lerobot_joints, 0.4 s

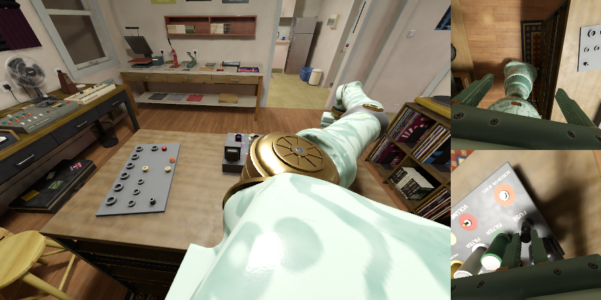R joints 104 130 -96 35 -127 104 -28, -173 -778 123, 0 0 -100, -99 15 0, 18. L joints 135 10 -104 86 164 -107 104, 409 14 376, 0 0 -100, 0 -100 0, 110. Torso joints 379. Base. Head -72 39. Camera 73 -73 548, 24 -74 -62, -95 -31 0
{"right_j1.pos": 104.1, "right_j2.pos": 129.5, "right_j3.pos": -95.8, "right_j4.pos": 35.4, "right_j5.pos": -127.2, "right_j6.pos": 104.5, "right_j7.pos": -27.9, "right_grip.pos": 16, "left_j1.pos": 135.3, "left_j2.pos": 10.2, "left_j3.pos": -104.3, "left_j4.pos": 86.4, "left_j5.pos": 163.6, "left_j6.pos": -106.7, "left_j7.pos": 104.2, "left_grip.pos": 100, "t1.pos": 378.6, "forward.pos": 0.0, "left.pos": 0.0, "turn_left.pos": 0.0, "pan.pos": -72.0, "tilt.pos": 39.1}

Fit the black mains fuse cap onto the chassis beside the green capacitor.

{"right_j1.pos": 104.9, "right_j2.pos": 129.5, "right_j3.pos": -96.4, "right_j4.pos": 35.3, "right_j5.pos": -127.3, "right_j6.pos": 103.9, "right_j7.pos": -27.7, "right_grip.pos": 0, "left_j1.pos": 135.3, "left_j2.pos": 10.3, "left_j3.pos": -104.3, "left_j4.pos": 86.4, "left_j5.pos": 163.6, "left_j6.pos": -106.7, "left_j7.pos": 104.2, "left_grip.pos": 100, "t1.pos": 378.7, "forward.pos": 0.0, "left.pos": 0.1, "turn_left.pos": 0.0, "pan.pos": -72.0, "tilt.pos": 39.1}
